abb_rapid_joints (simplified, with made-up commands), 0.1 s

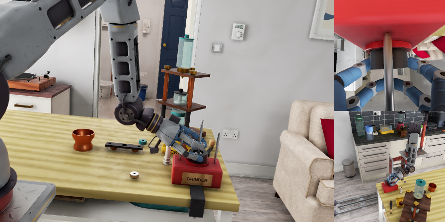R joints 29 50 118 65 -59 -101, 644 -456 106, 2 -91 -42, 100 2 2, 52, tips 18 -34 146, 18 35 146, -18 9 141, -18 -10 141. Torso joints 507. Base. Camera -230 -342 454, 96 0 -26, 3 -100 10
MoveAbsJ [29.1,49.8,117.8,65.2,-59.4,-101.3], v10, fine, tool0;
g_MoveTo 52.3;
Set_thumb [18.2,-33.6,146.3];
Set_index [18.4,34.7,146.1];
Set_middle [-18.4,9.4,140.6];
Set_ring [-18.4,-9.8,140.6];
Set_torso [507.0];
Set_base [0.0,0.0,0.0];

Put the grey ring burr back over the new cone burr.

MoveAbsJ [29.1,50.4,117.7,64.9,-59.5,-100.9], v30, fine, tool0;
g_MoveTo 37.4;
Set_thumb [18.2,-14.6,141.9];
Set_index [18.4,6.6,138.9];
Set_middle [-18.4,9.7,140.7];
Set_ring [-18.4,-10.0,140.7];
